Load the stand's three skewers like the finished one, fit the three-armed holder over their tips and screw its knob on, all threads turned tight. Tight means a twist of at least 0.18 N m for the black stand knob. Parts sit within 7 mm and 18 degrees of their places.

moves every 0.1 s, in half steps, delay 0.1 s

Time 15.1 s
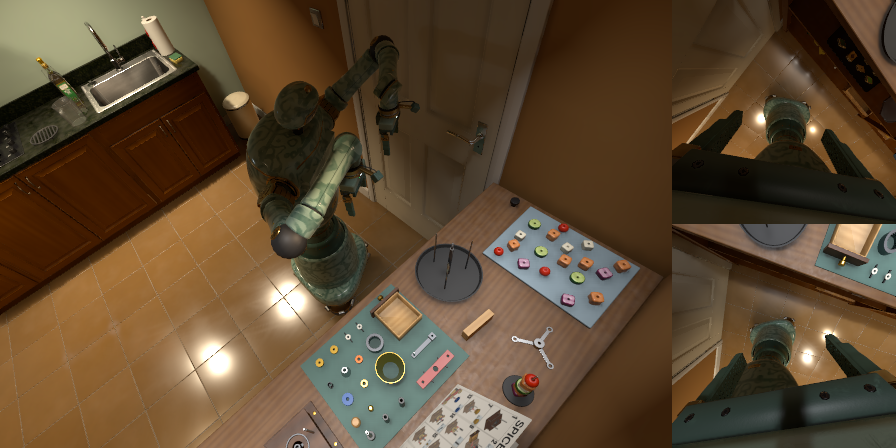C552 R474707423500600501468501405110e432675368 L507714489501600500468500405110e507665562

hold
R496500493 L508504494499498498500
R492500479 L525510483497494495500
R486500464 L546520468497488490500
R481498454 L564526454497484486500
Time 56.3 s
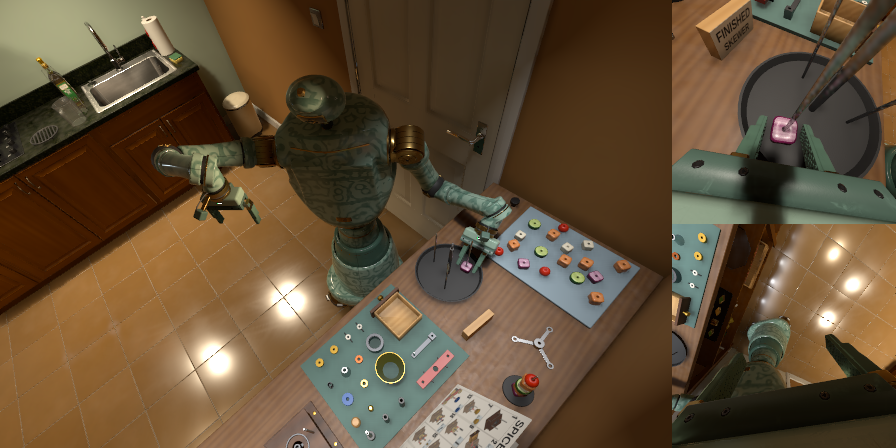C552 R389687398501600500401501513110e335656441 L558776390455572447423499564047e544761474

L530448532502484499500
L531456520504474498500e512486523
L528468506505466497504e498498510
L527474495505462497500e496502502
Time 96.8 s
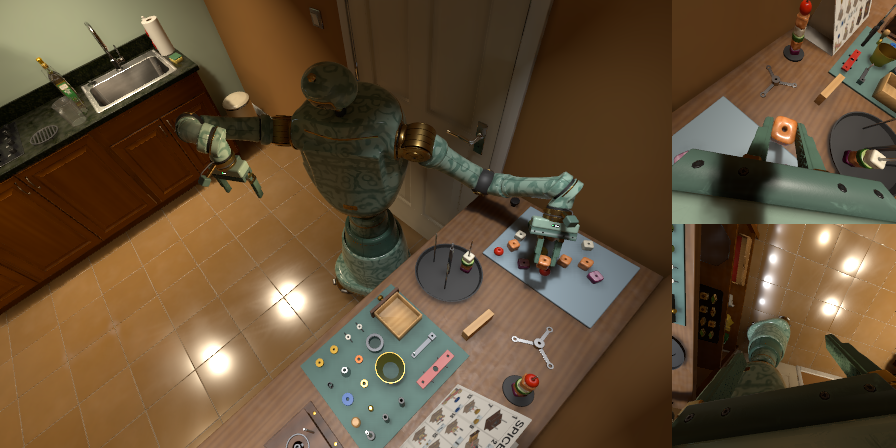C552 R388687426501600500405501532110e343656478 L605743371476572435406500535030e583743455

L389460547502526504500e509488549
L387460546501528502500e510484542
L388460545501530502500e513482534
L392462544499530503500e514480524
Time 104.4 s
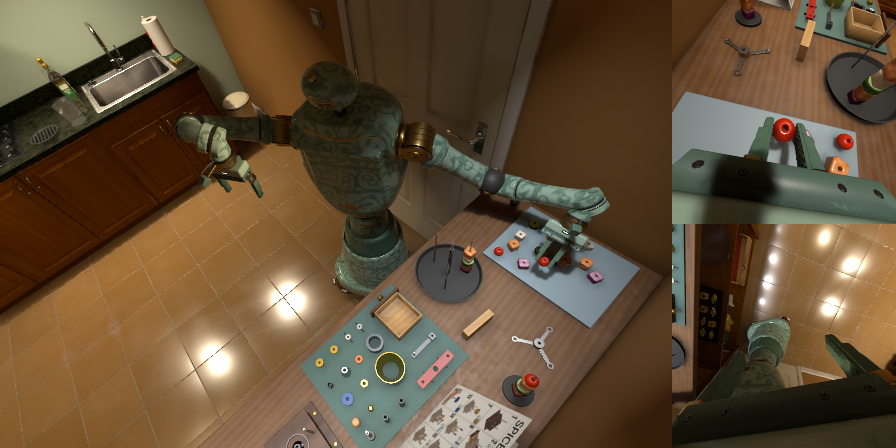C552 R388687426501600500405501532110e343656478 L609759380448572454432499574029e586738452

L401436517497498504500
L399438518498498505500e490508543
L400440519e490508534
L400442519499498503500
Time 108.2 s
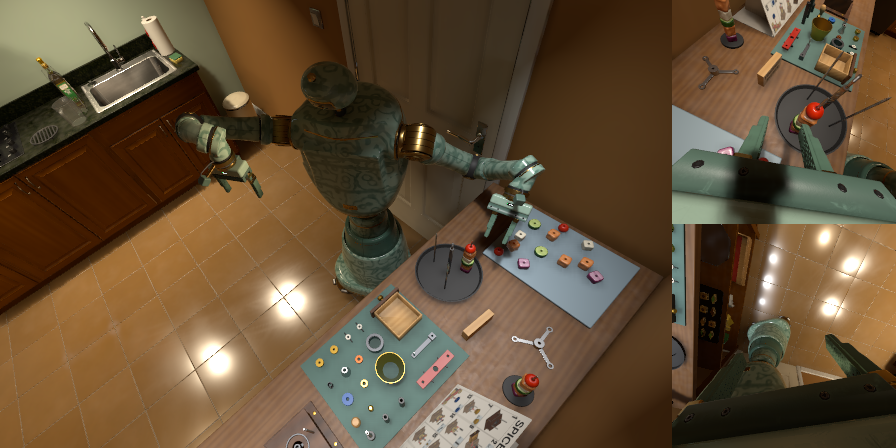C552 R388687426501600500405501532110e343656478 L576739392460572443417498556043e578744476

L612528468501460497500e494518461
L613528467501460497500e493518452
L613528467501460497500e493514447
L613530467501460497500e496510444
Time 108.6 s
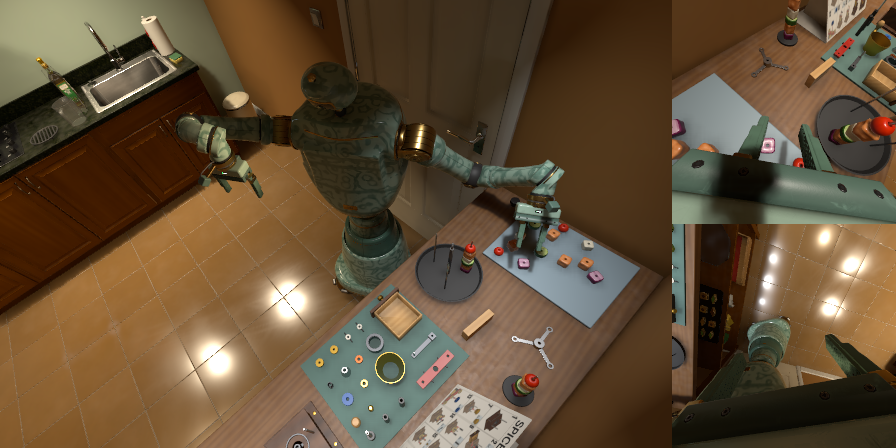C552 R388687426501600500405501532110e343656478 L602746385479573435404498529043e577747468

L613530470499460498500e497506441
L614528469499460498500e501500439
L614526469499460498500e506494441
L615526471499460498500e510486441
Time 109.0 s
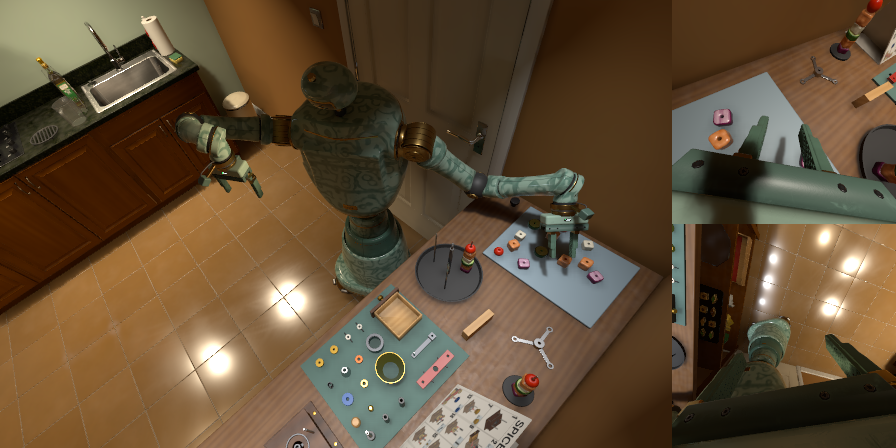C552 R388687426501600500405501532110e343656479 L625752379497573432400498502043e577747456

L612526473499460498500
L603522477499464498500
L580516484498472496500
L555510490498480496500
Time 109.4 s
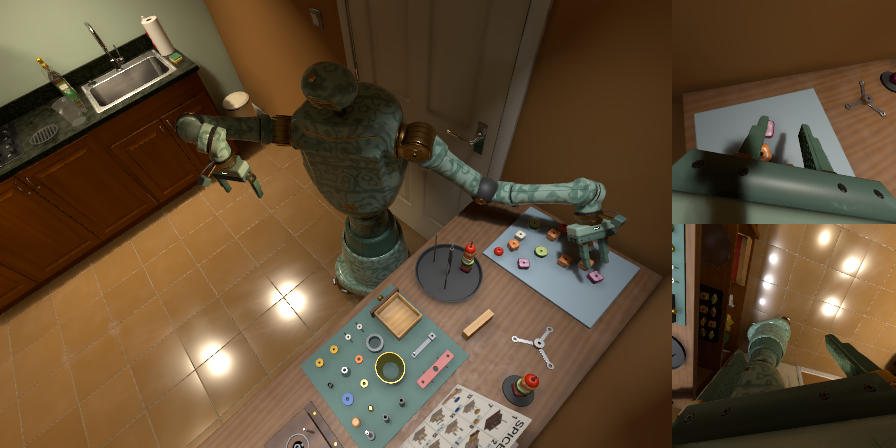C552 R388687426501600500405501532110e343656479 L647757373514573433403498477043e581743446

L529506494501488497500
L512500496
hold
hold
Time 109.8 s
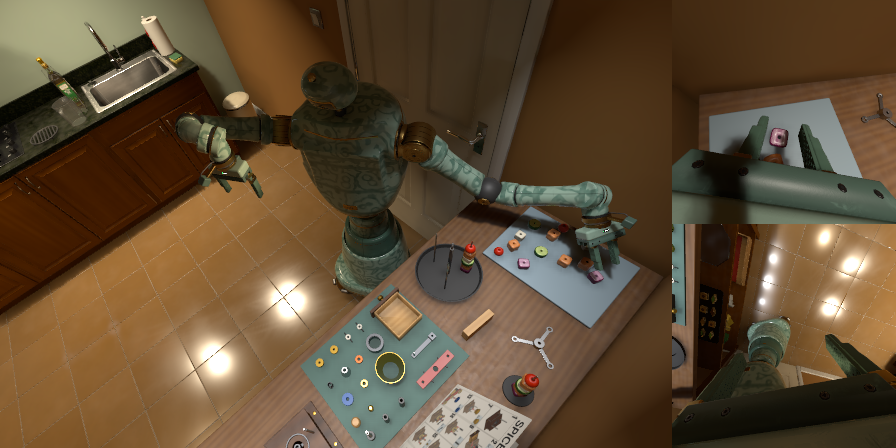C552 R388687426501600500405501532110e343656478 L652758372520573434405499470043e583740443

hold
L499520498
L499540498
L499552498
L499552498
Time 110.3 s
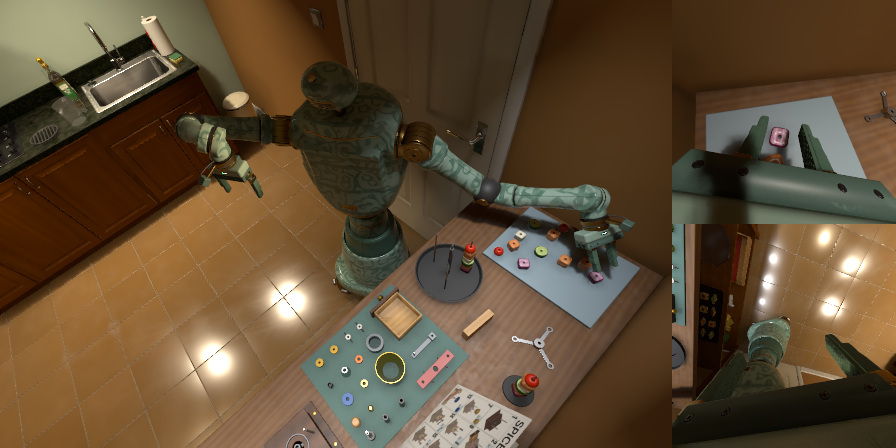C552 R388687426501600500405501532110e343656478 L652762372520573434405499470043e581742443

L499550498
L500544500
L500536500
L500528500498500501497
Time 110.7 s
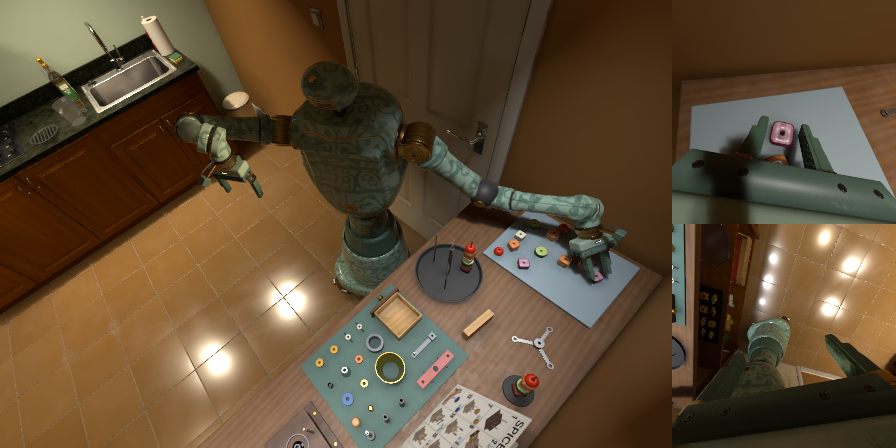C552 R388687426501600500405501532110e343656478 L652773371520573434404500470043e579744443

L500518500
L501508502
L499502503500500500497
hold
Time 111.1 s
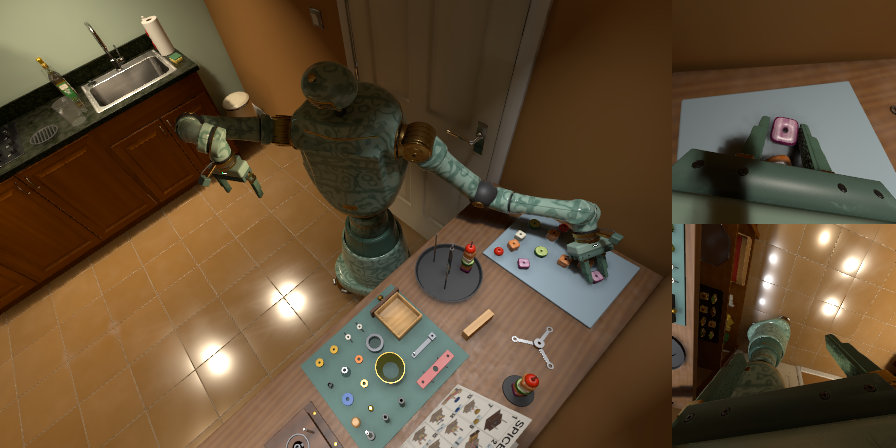C552 R388687426501600500405501532110e343656478 L652777371520572434404499470040e579744443

L500498500500500500497
L500498500
L500498500500500500497
hold
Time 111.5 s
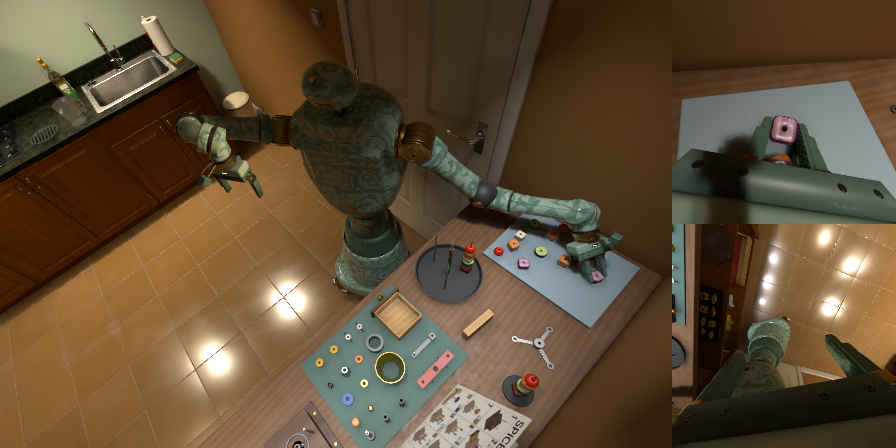C552 R388687426501600500405501532110e343656478 L652777372520572434404499470033e579744443

hold
L500480500
L498456501
L492430497e504494496
L484418490
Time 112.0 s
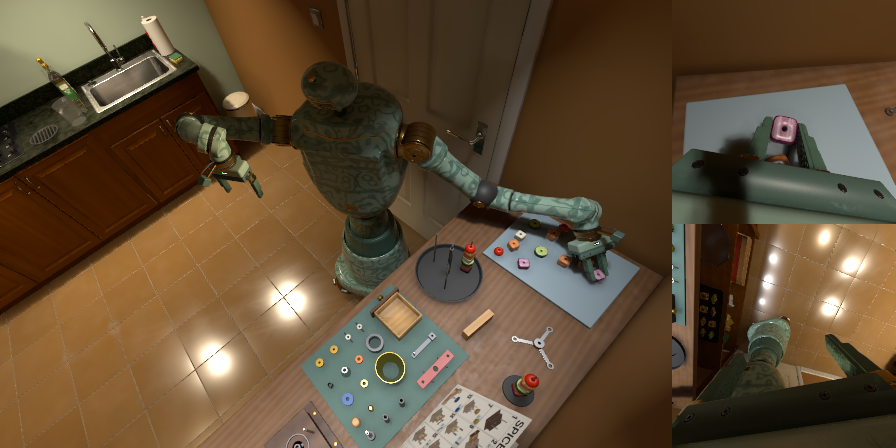C552 R388687426501600500405501532110e343656478 L652773371520572434404499470033e579744444

L460424471
L440440452
L425450441
L424454438
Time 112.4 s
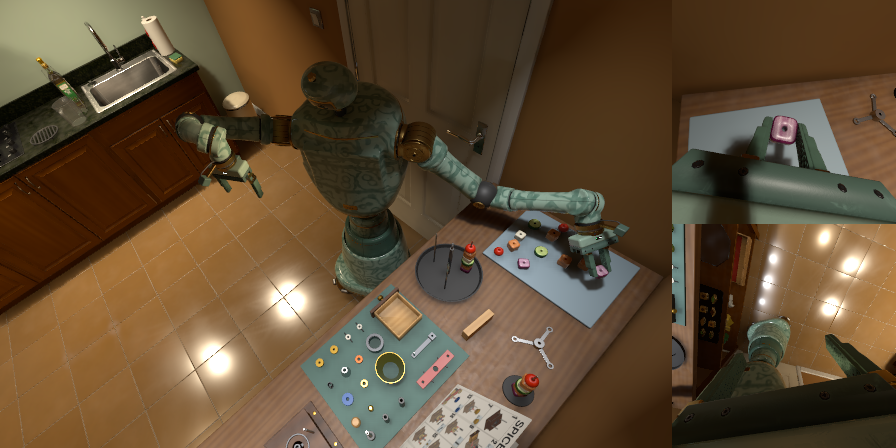C552 R388687426501600500405501532110e343656478 L646760367520572434405499470033e579744441

L421458437e486504469
L424458438e486500464
L426460443
L434462448
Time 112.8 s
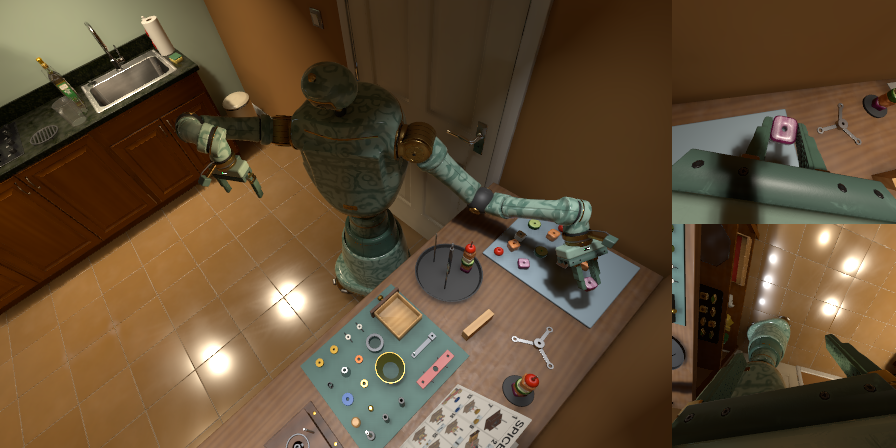C552 R388687426501600500405501532110e343656478 L631750354521572434405500470033e576745436

L447470462
L464478473
L482488487
hold
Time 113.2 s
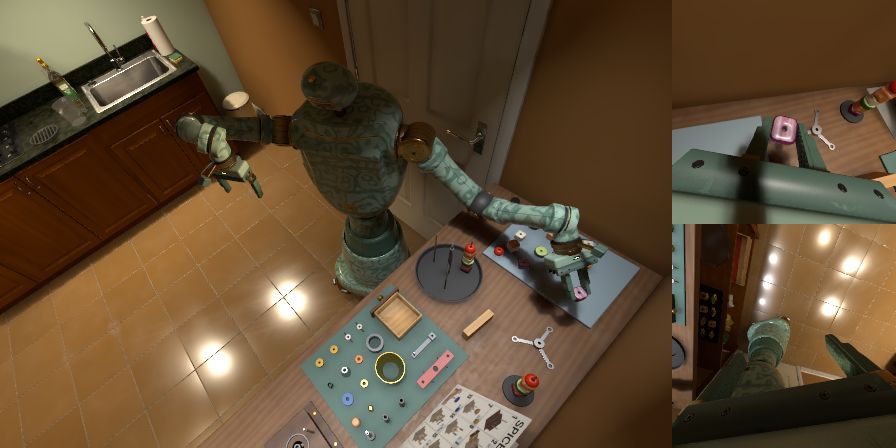C552 R388687426501600500405501532110e343656478 L618743345521572434405500470033e575743431

hold
hold
R501494502 L500494500e507492505
R501480502e503480505 L498480501e521472519
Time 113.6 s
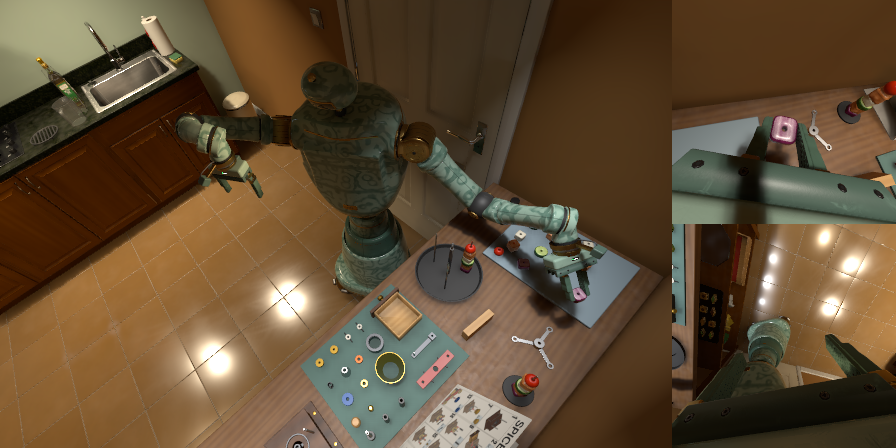C552 R388687426501600500405501532110e343656478 L617742343520572434405499470033e575743430

R502462504e506462508 L499464503e533448530
R500454504e506452508 L499454503e537436533
R499458503e505454506 L498460501e533434530
R499472498e503466505 L497472499501502502500e528444528
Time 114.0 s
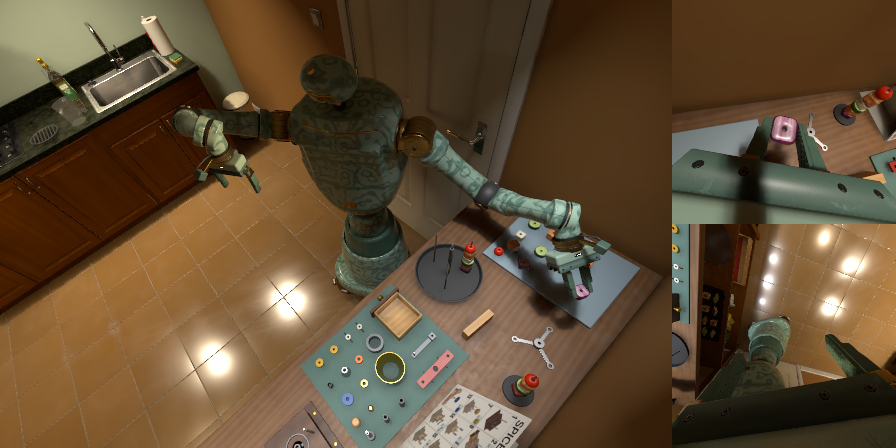C552 R388681427501600500405501532110e344649480 L617735344521572434405500470033e581734435

R498492496 L497490499e522466522
Le513488512
hold
hold
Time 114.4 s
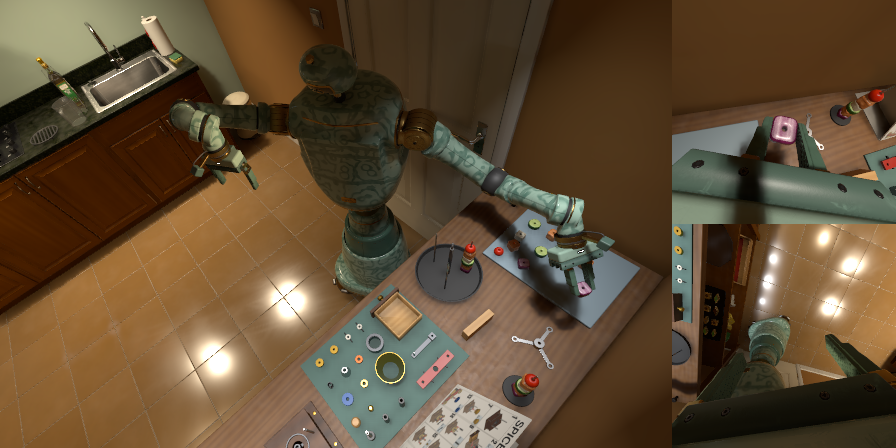C552 R388678426501600500405501532110e344645480 L617732343520573434405499470033e585726440

hold
B499499502
B493495508
B483487519
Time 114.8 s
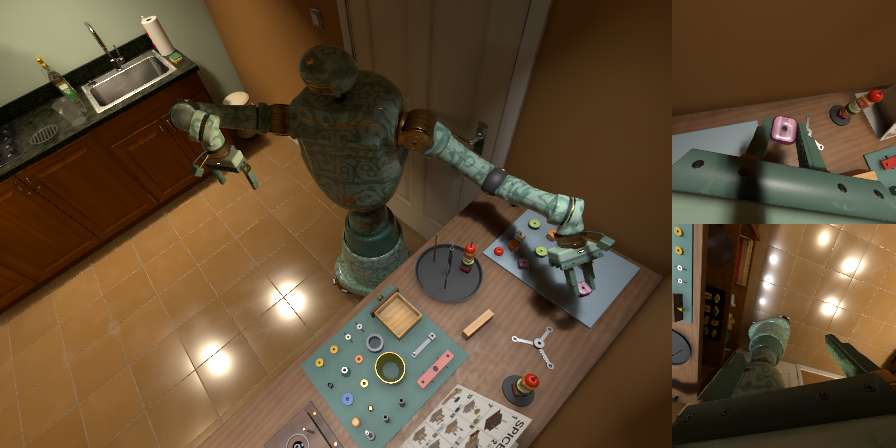C552 R388677426501600500405501532110e344645480 L617732344520572434405499470033e585726440

B472480530
B465474538
B463473541
B466474539
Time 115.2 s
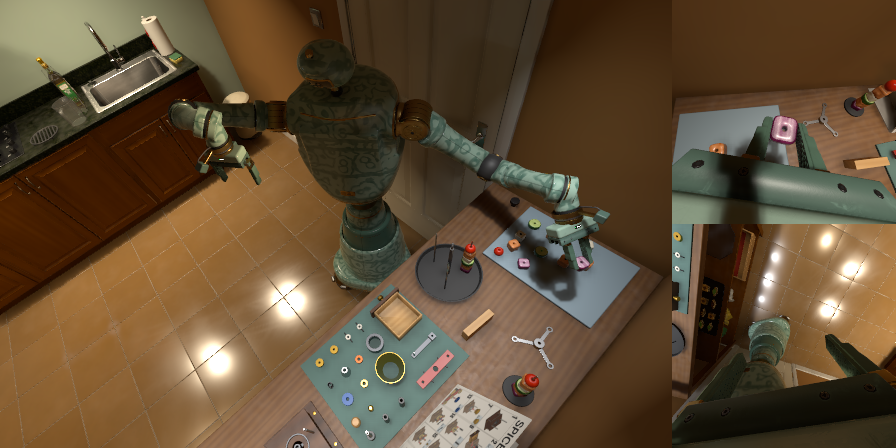C552 R389677432501600500403501525110e342645482 L624732367525572436407499463033e585726461

B471478533
B480484523
B490493511
hold
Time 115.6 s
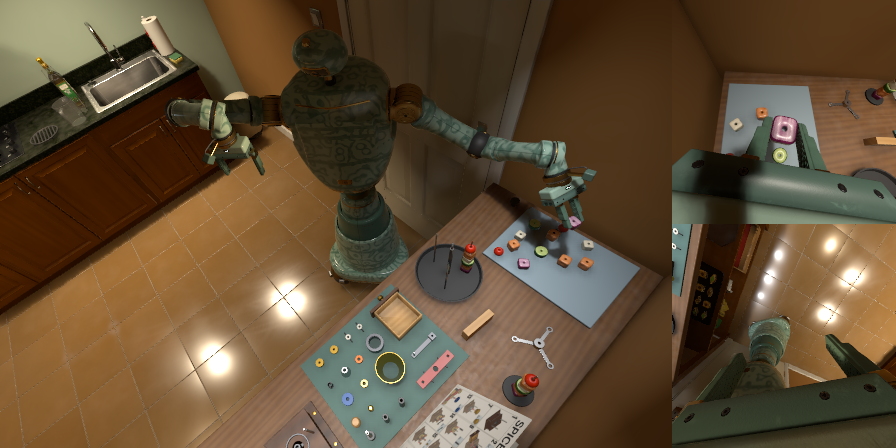C552 R390677439501600500401501515110e338645484 L630732397531572438411499454033e583726486

hold
hold
hold
hold
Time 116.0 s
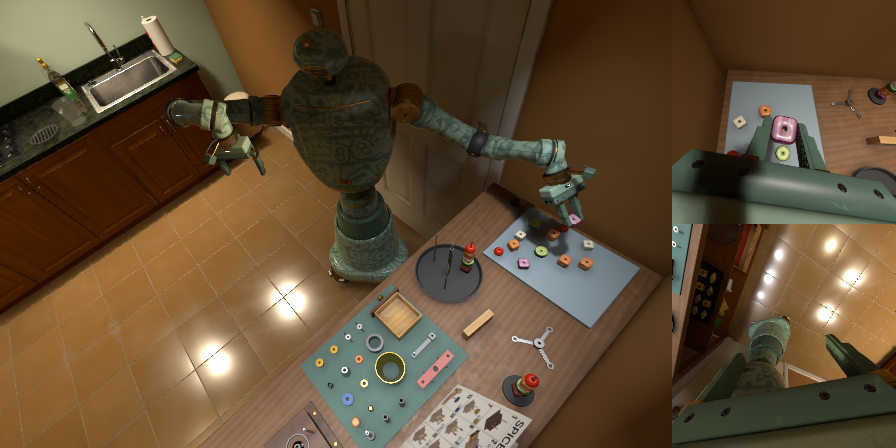C552 R391678438501600501401501515110e338645484 L631733397531573439411499454033e583726487

hold
hold
L482502491500494500500
L462504483497488499500
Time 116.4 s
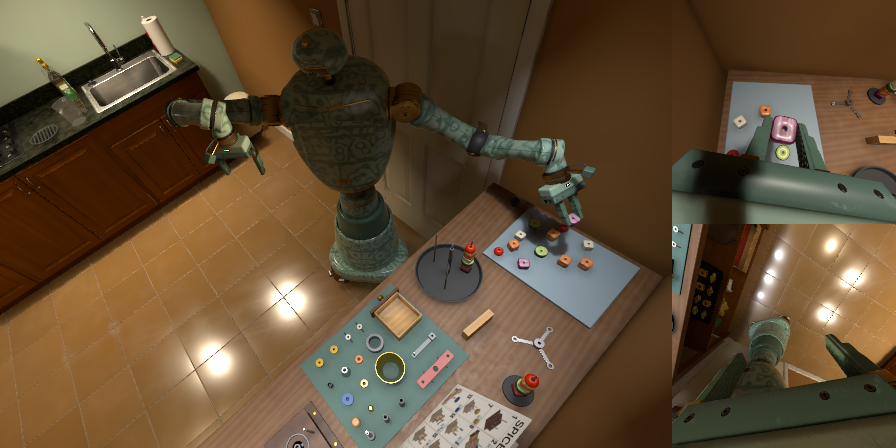C552 R391677438501600500401501515110e338645484 L631732398531572439411499454033e583726487

L438506471496480497500
L421506464496476497500
L409504461496474497500
L403502464496474497500e463526454
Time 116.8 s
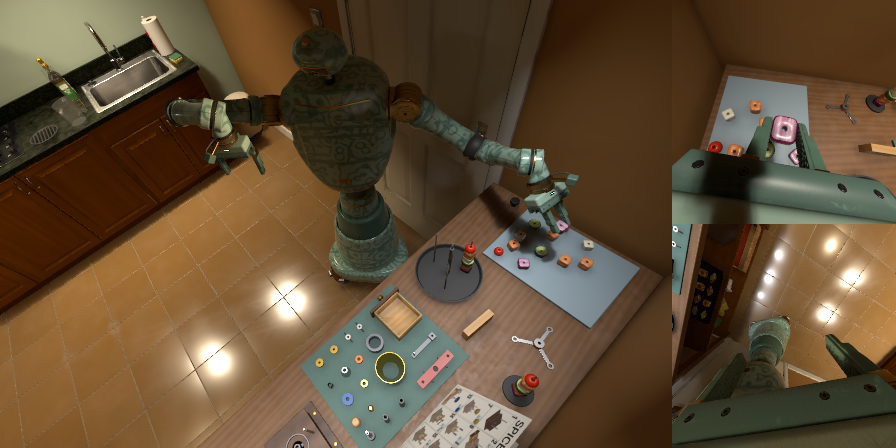C552 R391677439501600500401501515110e338645484 L619733392540571442418500443033e580729485

L402498467497476499500e455526442
L401494469498480501500e449526434
L402492471500482500500e441524431
L401490474500482500500e428522429
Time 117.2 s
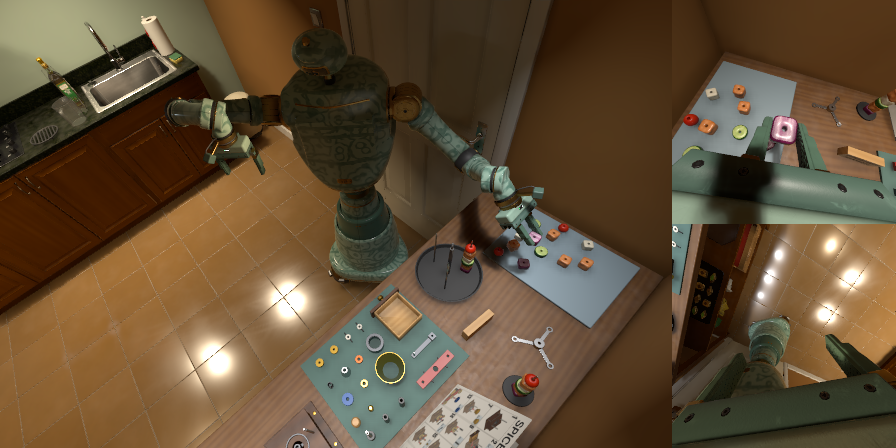C552 R391677439501600500401501515110e338645484 L599733385551569449429500430033e571735473

L401488476500484500500
L397488478501484502500
L397488478501486502500
L394488477501486502500
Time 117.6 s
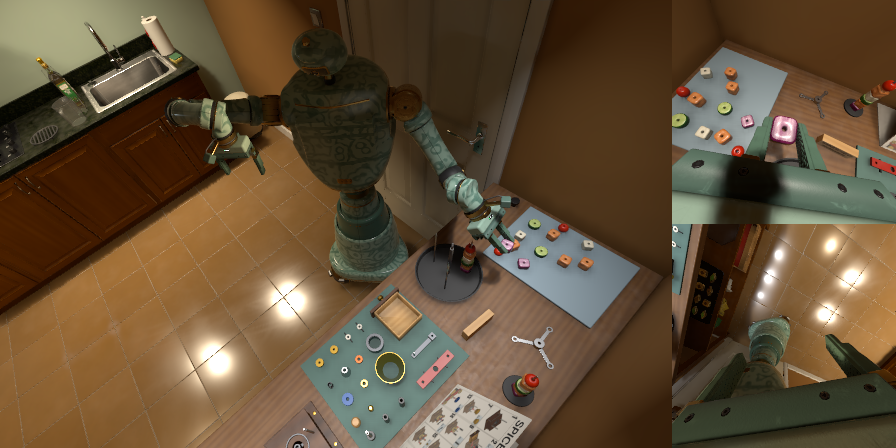C552 R391677439501600500401501515110e338645484 L580731380556569454437500422033e554739459

L397490478504486503500e402496449
L398492480504488503500
L402496480502488504500
L410498483502490504500
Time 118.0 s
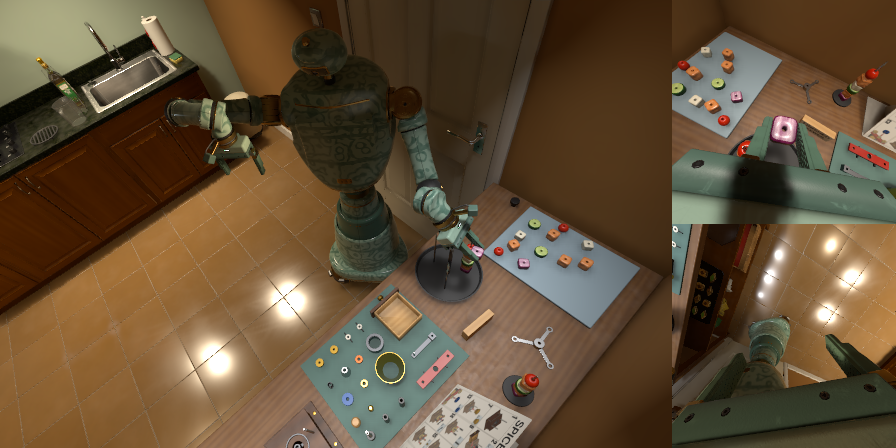C552 R391677439501600500401501515110e338645484 L555728375560570462446501416033e532739448

L430500486501492502500
L451500491501494502500
L476500497
hold
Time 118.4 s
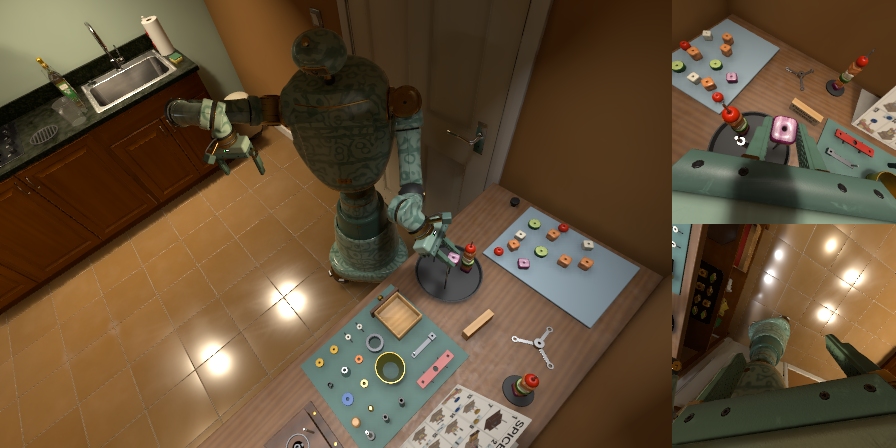C552 R391678438501600500401501515110e338645484 L540728372561572467451501413033e518736443

hold
hold
hold
L499508503
L498518505
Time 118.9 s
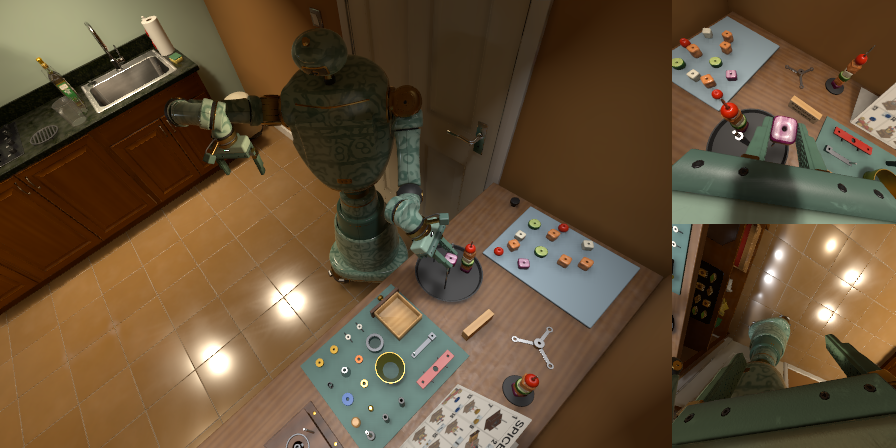C552 R391677439501600500401501515110e338645484 L539728372561572467451501413033e517736443

L498524505
L499526503
L498532501
L500544500
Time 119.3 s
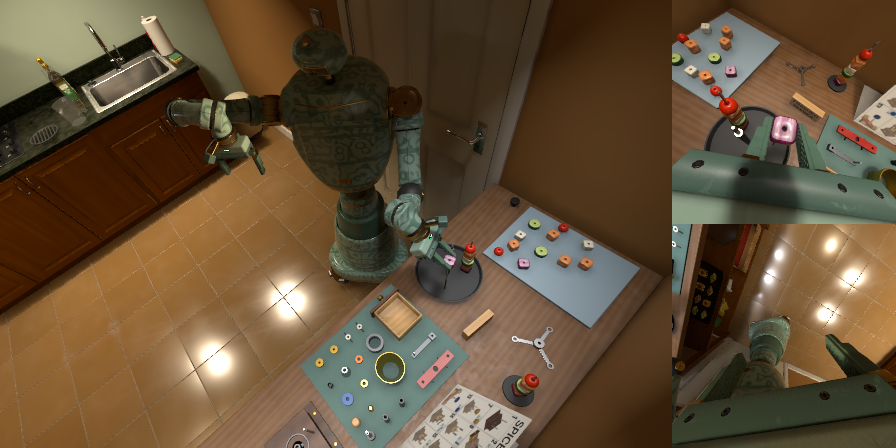C552 R391677439501600500401501515110e338645484 L538733372561572467451501413033e518738446

L501564502
L501580502
L499592503
L500594500
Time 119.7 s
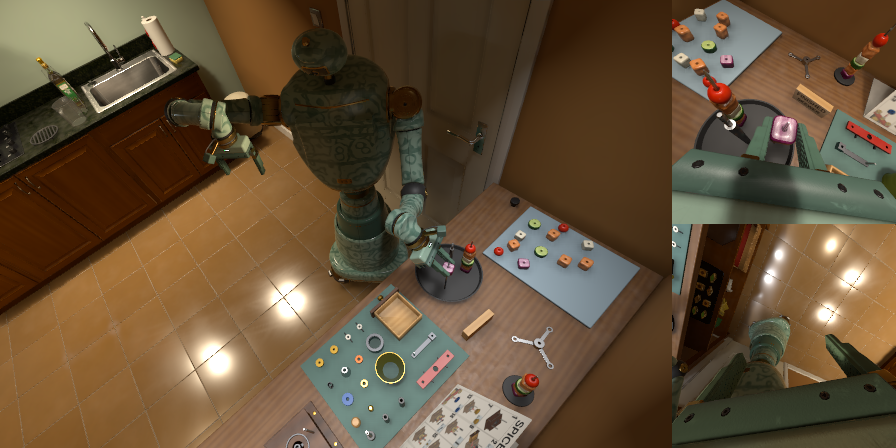C552 R391677439501600500401501515110e338645484 L538745372561572467452501412033e522742451

L498592501e532514524
L499592503e531512522
L499580503e524508517
L500566500
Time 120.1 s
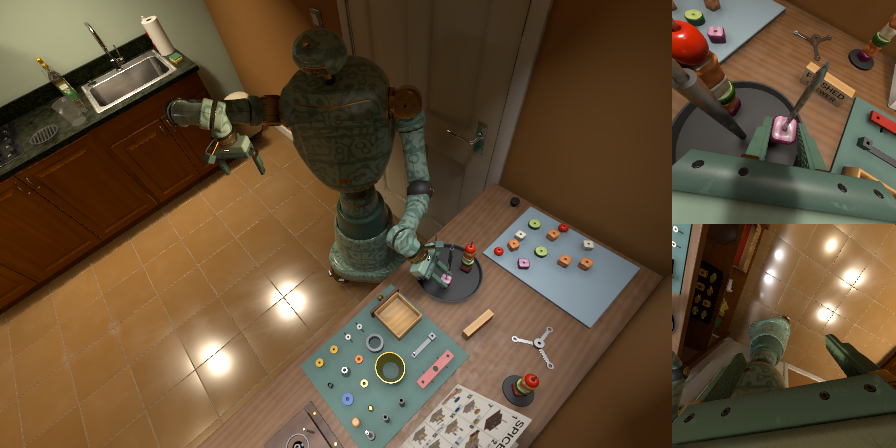C552 R391677439501600500401501515110e338645484 L538765373562571467452501412033e528745456

L500546500
L499532503500500500514
L498514501
L500504500
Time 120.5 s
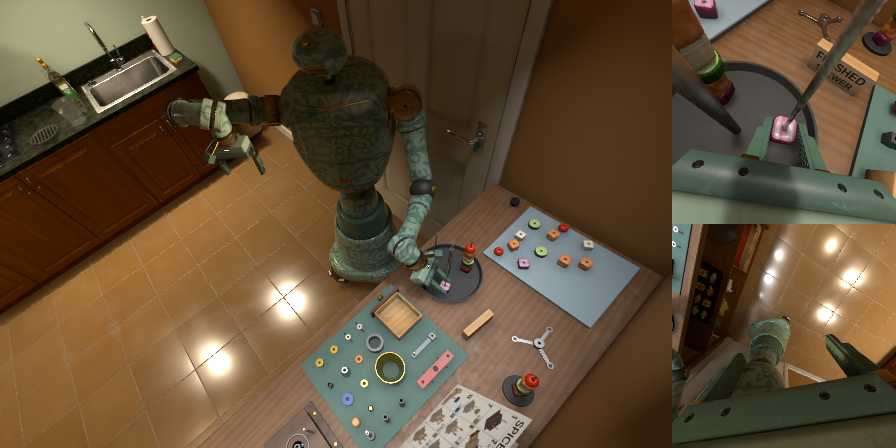C552 R391677439501600500401501515110e338645484 L538776373562571467452501412034e531746458

hold
hold
hold
L487482509
L474462515
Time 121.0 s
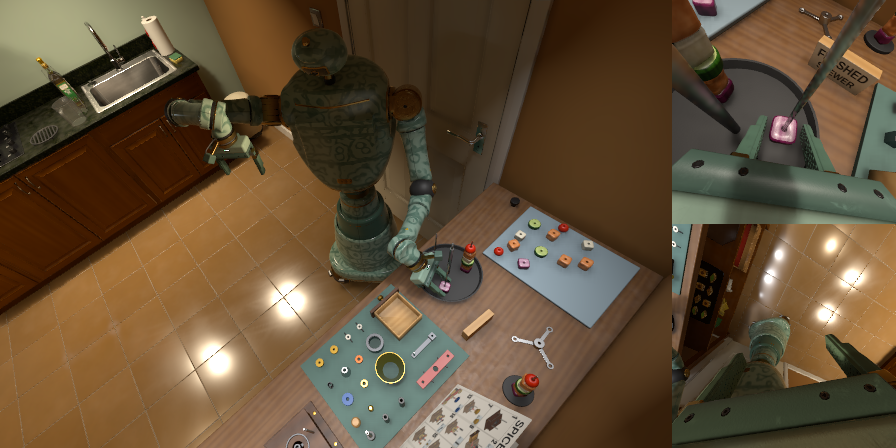C552 R391677439501600500401501515110e338645484 L538777373562571467452501412047e531746458

L468436521500502500500
L470416520498506496500e471504501
L482400514497508495500e478498493
L496390504496510493497e483492484
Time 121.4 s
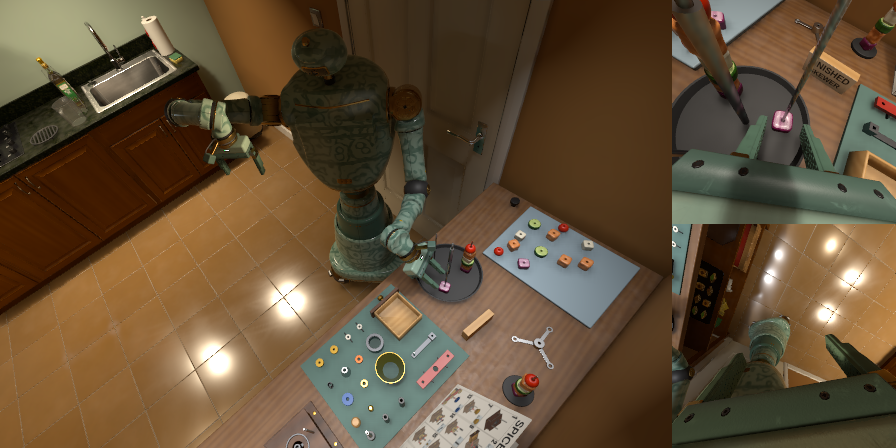C552 R391678439501600500401501515110e338645484 L533767376561571466451501413047e525748459

L504384498496512493496e486486476
L512384496496512493500e491480469
L525388492496512493500
L542398490496512496500
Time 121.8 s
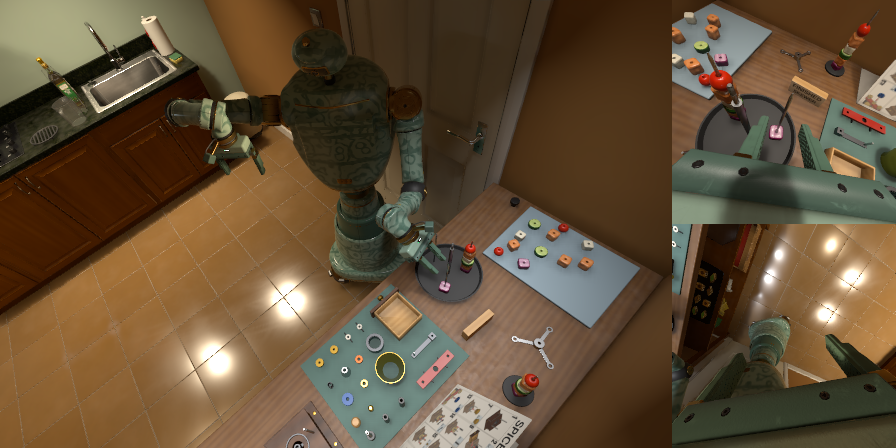C552 R391677439501600500401501515110e338645484 L532741376561567458442501418043e522745455

L571424489496512497500
L592458491500510500500e567484486
L606490496503508501500e588492505
L608514501e593498525
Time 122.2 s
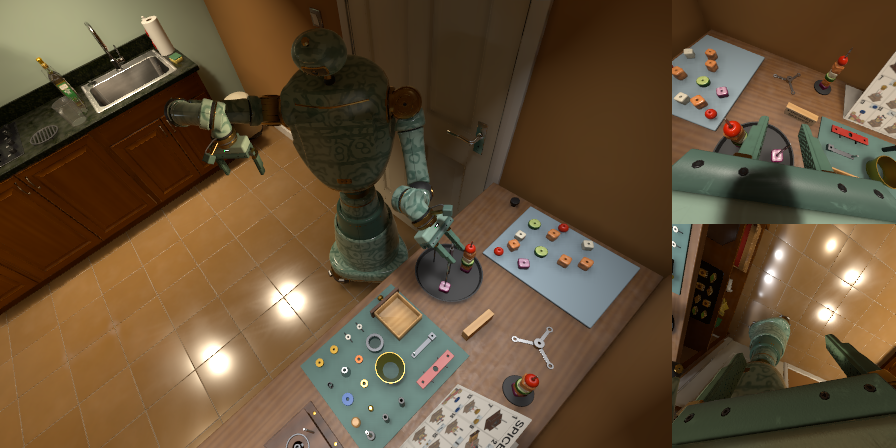C552 R391678439501600500401501515110e338645484 L543726374558566452436501423043e529740449

L608530506501504502500e596500539
L606538509501504502500e594498549
L603544513502502504500e591494555
L601546514502502504500
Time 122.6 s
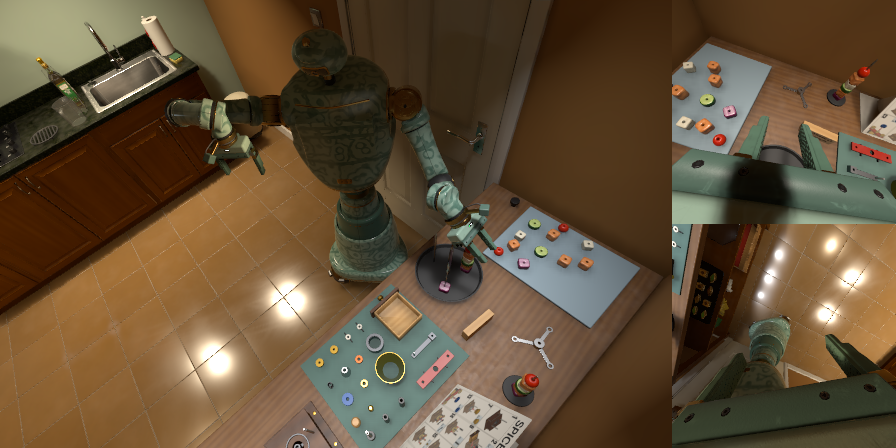C552 R391678439501600500401501515110e338645484 L568731374555568451433501425043e549740456

L599550515
L597550514503502501500
L596552516503502501500
L597552518501504502500e556476552
